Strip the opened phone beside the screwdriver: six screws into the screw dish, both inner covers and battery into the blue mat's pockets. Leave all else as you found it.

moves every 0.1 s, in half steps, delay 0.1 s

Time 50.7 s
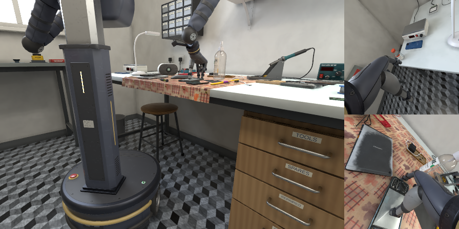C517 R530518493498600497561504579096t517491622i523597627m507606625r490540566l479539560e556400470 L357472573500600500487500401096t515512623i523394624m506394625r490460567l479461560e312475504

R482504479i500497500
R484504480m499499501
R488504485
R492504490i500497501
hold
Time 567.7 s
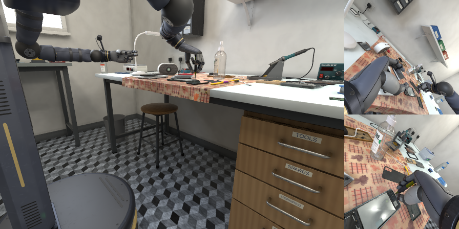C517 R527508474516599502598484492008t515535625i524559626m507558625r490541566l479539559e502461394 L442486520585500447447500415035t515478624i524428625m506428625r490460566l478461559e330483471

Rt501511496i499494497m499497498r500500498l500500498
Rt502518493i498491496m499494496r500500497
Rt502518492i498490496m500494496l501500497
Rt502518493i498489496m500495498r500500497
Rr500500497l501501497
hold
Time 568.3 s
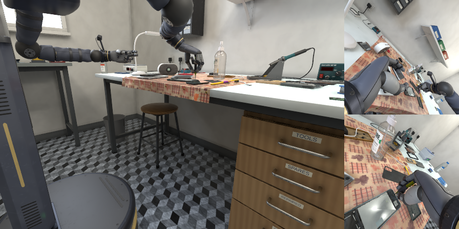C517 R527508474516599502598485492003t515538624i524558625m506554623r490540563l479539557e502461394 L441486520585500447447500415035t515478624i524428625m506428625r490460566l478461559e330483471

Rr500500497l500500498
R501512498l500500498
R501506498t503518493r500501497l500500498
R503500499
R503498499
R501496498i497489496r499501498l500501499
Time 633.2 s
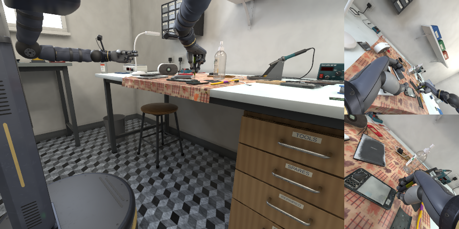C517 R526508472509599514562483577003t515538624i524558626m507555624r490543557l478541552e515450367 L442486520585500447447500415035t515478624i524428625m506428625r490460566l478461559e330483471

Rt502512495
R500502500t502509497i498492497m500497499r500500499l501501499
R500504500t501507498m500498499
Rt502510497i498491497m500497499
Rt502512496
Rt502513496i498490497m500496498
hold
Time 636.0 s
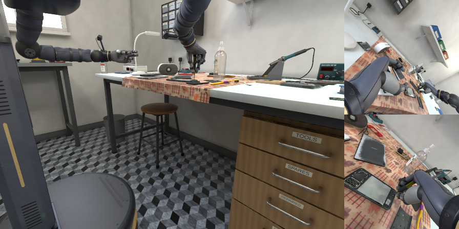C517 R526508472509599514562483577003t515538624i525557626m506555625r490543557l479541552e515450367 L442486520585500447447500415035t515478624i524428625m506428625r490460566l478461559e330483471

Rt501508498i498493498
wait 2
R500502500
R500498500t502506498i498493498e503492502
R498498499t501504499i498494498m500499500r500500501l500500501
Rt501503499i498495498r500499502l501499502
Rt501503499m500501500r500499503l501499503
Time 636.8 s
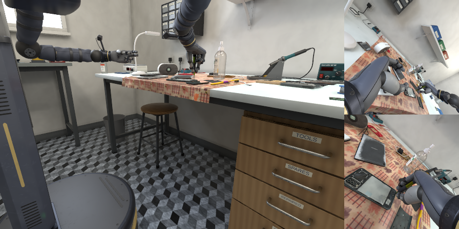C517 R525508472509599514562483577004t515537624i524557626m506555625r490543557l478541552e515449367 L442486520585500447447500415035t515478624i524428625m506428625r490460566l478461559e330483471

Rt501502499i499496498r500499503l501499503
R500502500r500499503
R500506500t501506498i499495498m500498499
Rt501510497i499494498m500496499r499500500
Rt502514496i498492498m500495498r500501498l500501498
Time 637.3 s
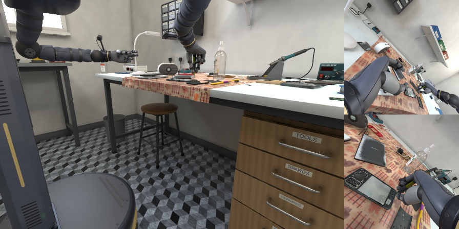C517 R525508472509599514562483577005t515537624i524557626m506556625r490541561l479540555e515449367 L442486520585500447447500415035t515478624i524428625m506428625r490460566l478461559e330483471

Rt503517494i498490497m500493497r500500497
Rt503518493i498489496r500501497
Rt502516494i498490496r500501497l500501498
Rt502513496i498492497m499495498
Rt502510497i498493498m499496499l500501498
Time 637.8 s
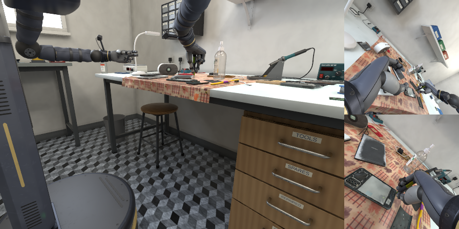C517 R525508472509599514562483577003t515538624i525556626m507555625r490542557l478541552e515449367 L442486520585500447447500415035t515478624i524428625m506428625r490460566l478461559e330483471

Rt502509497i498494498m500497499r499501499
Rt502508498m500498499
Rt502506498i498495498m500499499
Rt501505498r500499501l501499501
Rt501505499i499496499r500499502l501499502
Rt502507498i499495498
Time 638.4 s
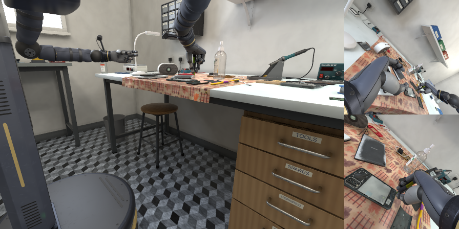C517 R525508472509599514562483577004t515537624i524557626m506555625r490543556l478542551e515449367 L442486520585500447447500415035t515478624i524428625m506428625r490460566l478461559e330483471

Rt502512496i499493497m500496498
R501502498t502513496i498492497r500500499
R500498500t502512496r500501498l500500499
Rt502513496
Rt502508497i499493498m500497499l500501498
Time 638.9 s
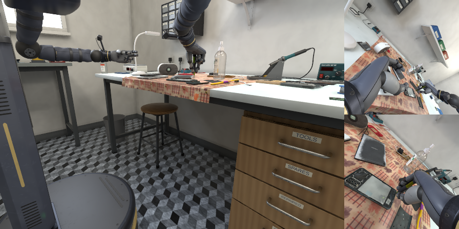C517 R525508472509599514562484577004t515538624i524557626m506555625r490542557l478541552e515449367 L442486520585500447447500415035t515478624i524428625m506428625r490460566l478461559e330483471

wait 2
R500502500t501508498i498494498m500498499
R500504500l500499501
R500504500
Rt501509497i499494498
hold
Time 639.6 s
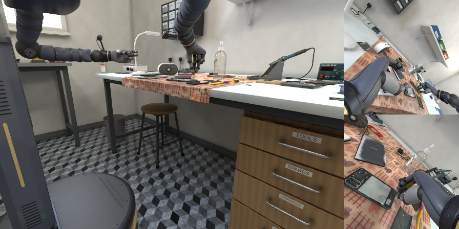C517 R525508472509599514562483577004t515537624i524557626m506555625r490543556l478541552e515449367 L442486520585500447447500415035t515478624i524428625m506428625r490460566l478461559e330483471

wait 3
Rm500497499
Rl501501500
hold
hold
R500500500
R500498500
Rt502507498i499495498m500498499
Rt501505498m500499499r500499501l500499501
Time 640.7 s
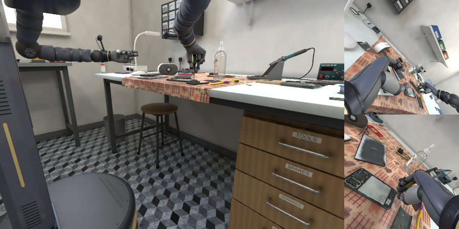C517 R525508472509599514562484577004t515537624i524557626m506555625r490543556l478542551e515449367 L442486520585500447447500415035t515478624i524428625m506428625r490460566l478461559e330483471

Rr500499502
Rt501507498m500498499l501499502
R500502500t502510497i498494498m500497498l501500501
R500504500t502513496i498493498m500495498r500501499l501500500
R500504500t502513496i498492498r500501498l500501498
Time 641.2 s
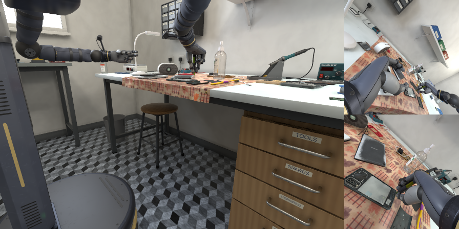C517 R525508472509599514562483577004t515537624i524557626m506555624r490542558l479541553e515449367 L442486520585500447447500415035t515478624i524428625m506428625r490460566l478461559e330483471

hold
Ri498492497
hold
Rt502511496i498493497m499496498r500500499
Rt502509497i498494498m499497499
Rm500498499
Rm500497499
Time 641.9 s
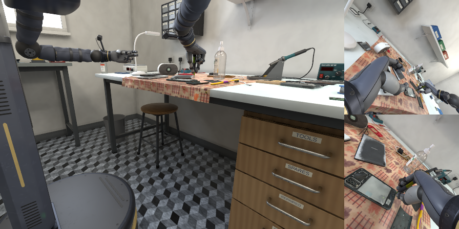C517 R525508472509599514562483577004t515537624i524557626m506555625r490543556l478542551e515449367 L442486520585500447447500415035t515478624i524428625m506428625r490460566l478461559e330483471

Rt502510497
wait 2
R499512497
R500518496t501509498
R499518494i499494498m500498499
Rt501508498
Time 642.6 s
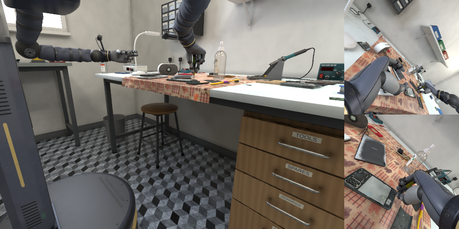C517 R525508472509598515562483577004t515537624i524557626m506555625r490543556l478542551e515450367 L442486520585500447447500415035t515478624i524428625m506428625r490460566l478461559e330483471

Rt501507498i499494498r500500501
Rt501505498i499495498m500498499l501499501
Rt501504499i499496499m500499500r500499503l501499502
Rt501503499r500499503l501499503
Rt501507498i498494498m500498499
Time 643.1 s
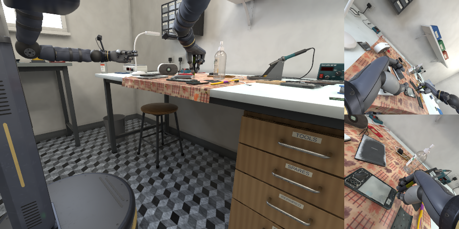C517 R525508472509598515562482577004t515537624i525557626m506556625r490542558l479541552e515450366 L442486520585500447447500415035t515478624i524428625m506428625r490460566l478461559e330483471

Rl500500501
Rt501506498r500500499
Rl500500499
Rt501507498
Rt502509497i499493498m500497499r500501498l500501499
Rt502511496m500496498l500501498
Ri498492497r500501498
Rt502510497
hold
R502518497497498501500t502511496m500496498
R502518497497494501500t502512496i498491497m500495498
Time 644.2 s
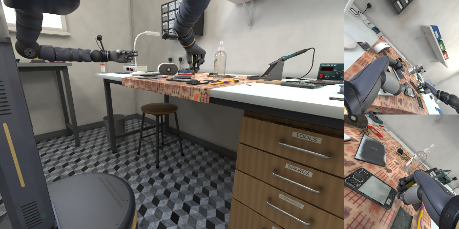C517 R525508472509598515561482577003t515538624i524557626m506555624r490543557l478541551e515450366 L442486520585500447447500415035t515478624i524428625m506428625r490460566l478461559e330483471

R502518497497488501500i498492497r499500499
R502518497499486502500t502513496i498491497
R503518495499484502500
R503518495497480501500t502512496i498492497
R502518497496476502500m500496498
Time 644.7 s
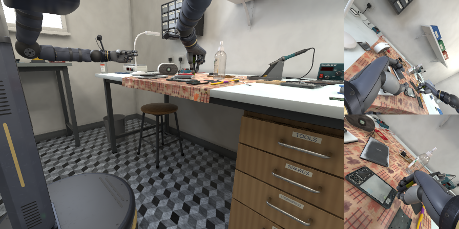C517 R525508472508598516552482583003t515538624i524557626m506555625r490543556l478541551e516448365 L441486519585500447447500415035t515478624i524428625m506428625r490460566l478461559e330483471

R502518497496474502500t501510497i498493498m500497499
R502518497497472501500t501509497
R502518497497470501500e514466504
R502518497499468502500t501508498
R502520497498468503500t501507498i499494498m500498499
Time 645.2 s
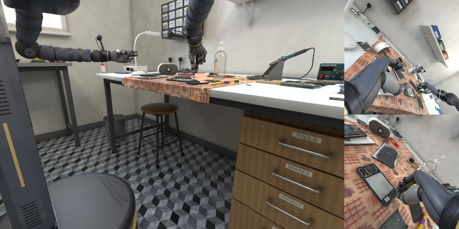C517 R526508472504598517529483594003t515538624i524557626m507555625r489543556l478541551e519440365 L442486519585500447447500415035t515478624i524428625m506428625r490460566l478461559e330483471

R502520494496470502500t501506498i499495498r500500501
R502518494497472501500t501505498m500499499r500500502l501500501e511462524
R503518495497472501500r500499502l501499502e504484519
R502518497497474501500t502507498i498494498m499497499r500499502e498510511
R502518497497472501500t502512496i498492497m499495498e492532502
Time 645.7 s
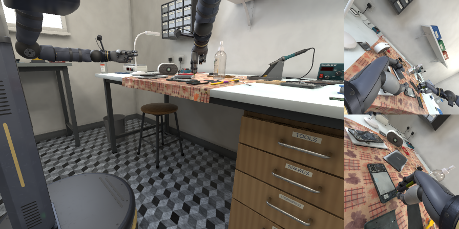C517 R526508472499598518502483598004t515537624i525557626m507556625r490542558l478541552e522429369 L441486520585500447447500415035t515478624i524428625m506428625r490460566l478461559e330483471

R502518497497470501500t502517494i497489496m499493497r500501499l500501499e489542502
R502518497497470501500r500501498
R502518497497468501500
R502518497499468502500t502515494r500501498l500500499
R501518498499470502500t501514495i498490497m500495498
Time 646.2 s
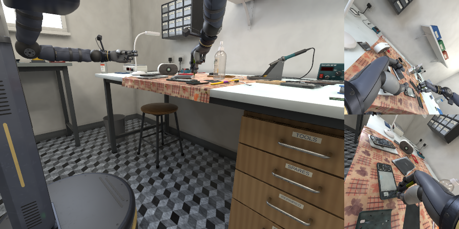C517 R526508472495599516475483595002t516539624i524557626m506554624r490543557l478542552e520437370 L441486519585500447447500415035t515478624i524428625m506428625r490460566l478461559e330483471

R501518498497474501500t501513495m500496498
R501518498497476501500
R501518498497480501500t501511496i498491497m500497498
R501518498498482499500t501510497i498492497
R499518497498484499500t501510497m501498499
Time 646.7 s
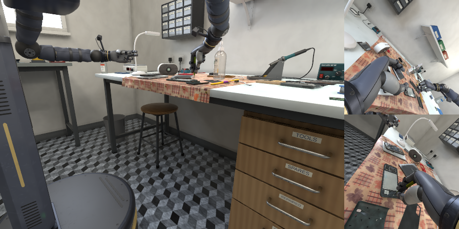C517 R527508472490598515454483587003t515538624i524557626m506554624r490543556l478541551e518441376 L441486520585500447447500415035t515478624i524428625m506428625r490460566l478461559e330483471

R499518497497488501500
R501518498497492501500
R499518497m500497499
hold
hold
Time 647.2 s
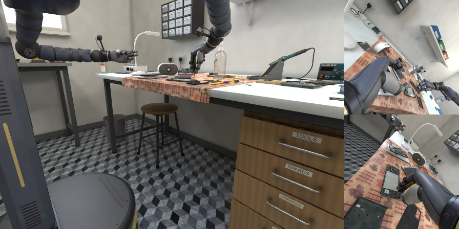C517 R527508472489598514446483582003t515538624i524557626m507555624r490543556l478541551e518442379 L442486520585500447447500415035t515478624i524428625m506428625r490460566l478461559e330483471

Rt501507498i499495498m500498499
Rt500502500i500499500m500499500
Rt500499500i500501500m500501500
Rt500498500i500502500m500503500
Rt500497500i499503500m500504500
Rt500496500i500505500m500505500r500500501
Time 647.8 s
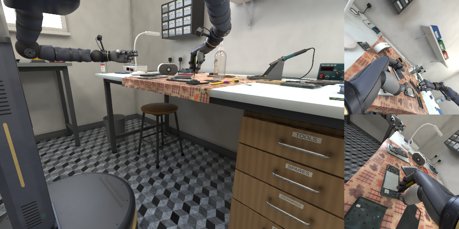C517 R527508472489598514446483582007t515536624i525559626m506557625r490543556l478541551e518442379 L442486520585500447447500415035t515478624i524428625m506428625r490460566l478461559e330483471

Rt500492500i499508499m500509500r500500503l501499504
Rt500494500i500505499m500507500r500498506l500499503
Rm500504501r500496505l501498506
Rr500498505
R499518497497504501500r500499504l501499504
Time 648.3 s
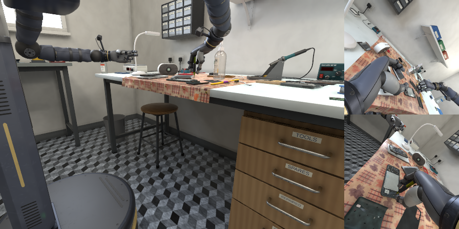C517 R527508472489598514446483582022t515529624i524566625m506566625r490540562l478539556e518442379 L441486520585500447447500415035t515478624i524428625m506428625r490460566l478461559e330483471

R499518497497522501500
R499518494498538499500r500500502e509490460
R498518492498546499500l500500501e513478458
R499518494497550501500e512472467
R498518496497552501500
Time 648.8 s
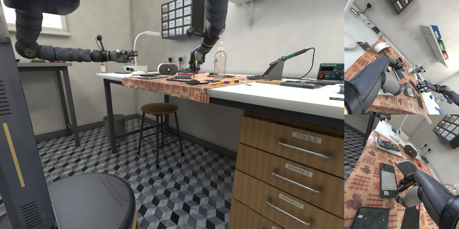C517 R527508472494599516472483595023t515528624i524566625m506566626r490540566l479539559e520438372 L441486519585500447447500415035t515478624i524428625m506428625r490460566l478461559e330483471

R497518498497542501500
R496518495499530502500
R496518495499524502500e506472509
R496518495497522501500e501494498
R495520497497522501500
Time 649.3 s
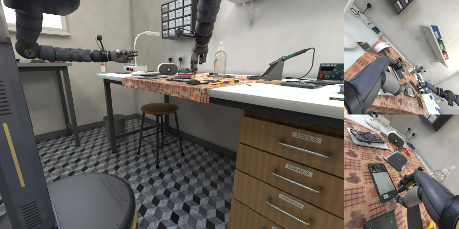C517 R526508472499598518504482598023t515528624i524566625m506566626r490540566l478539560e523427370 L441486520585500447447500415035t515478624i524428625m506428625r490460566l478461559e330483471

R498518496497524501500
R500518496497528501500
R499520497497544501500
R499520497497560501500
R499520497497570501500
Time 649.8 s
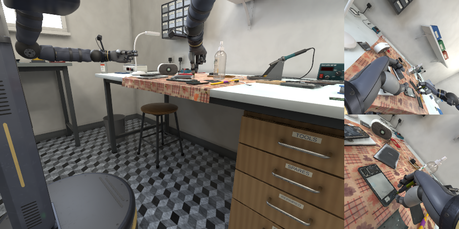C517 R525508472504599517535483592023t515528624i524566625m506566626r490540566l478539560e520438365 L442486519585500447447500415035t515478624i524428625m506428625r490460566l478461559e330483471

R498518499497578501500
R497518501500582500500
R499518502500584500500
R499518502497584501500
R498518503497584501500e456538591
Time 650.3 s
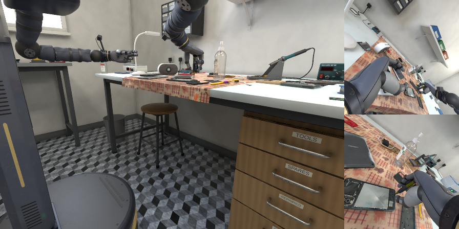C517 R525508472514598511588483544023t515528624i524566625m506566626r490540566l478539560e511456374 L442486519585500447447500415035t515478624i524428625m506428625r490460566l478461559e330483471

R496518502497576501500e458526587
R497518501496560502500e463518572
R500518500496540502500
R501518498497518501500
hold
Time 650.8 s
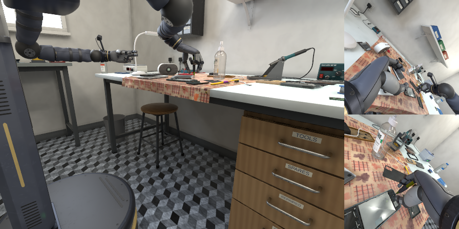C517 R525508473517599502598483492023t515528624i524566625m506566626r490540566l478539560e502462393 L441486520585500447447500415035t515478624i524428625m506428625r490460566l478461559e330483471

hold
hold
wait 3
Rt500505500i500495500m500494500
hold
Rt500505500i500495500m500494500
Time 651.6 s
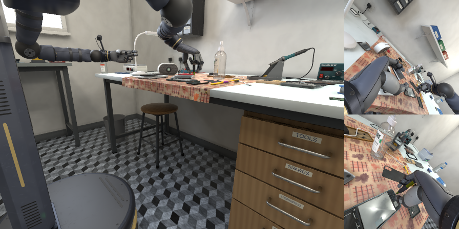C517 R525508473518598501598483492018t515530624i524564625m506563626r490540566l478539560e502462394 L441486519585500447447500415035t515478624i524428625m506428625r490460566l478461559e330483471

Rt500504500i500495500m500494500
Rt500504500i500495500
Rt500504500i500495500
Rt501505498i499498499m500497498
Rt501512495i498495497m499494496r500500497l501500498
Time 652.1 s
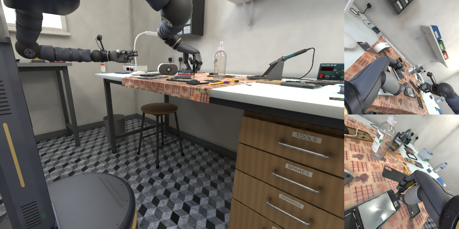C517 R525508473518598501598483492007t515535625i524557626m506557626r490540566l478539560e502462394 L441486520585500447447500415035t515478624i524428625m506428625r490460566l478461559e330483471

Rt502516493i498493496m499492495
R500518496499494502500t502516494i498492497r500500497l501500497
R500516496499488502500t502516494m500493497r500500497l501500497
R502516497498486503500t501516494i498491497
R502518497498482503500t501517494r500500497l500500498
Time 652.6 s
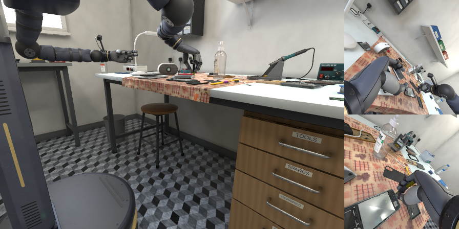C517 R525508473517598502598483498003t516537623i523558625m506554624r490540562l479539556e503462392 L441486520585500447447500415035t515478624i524428625m506428625r490460566l478461559e330483471

R500518496499478502500r500500497l500500498
R500518496499474502500
R500518496497472501500r500501497l500501498
R500518496497468501500
R502518494499466502500e518488461
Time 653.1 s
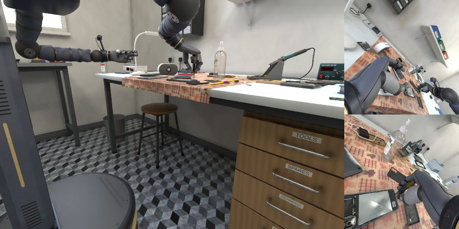C517 R525508473517598506596482521003t516538624i523558625m506554624r490540558l479540553e506461386 L441486519585500447447500415035t515478624i524428625m506428625r490460566l478461559e330483471

R502518494499466502500t500517493r500501499l500501499e519484460
R503518495499466502500
R503518495498464503500
R502518494498464503500r499501499l500501499
R502518494499466502500
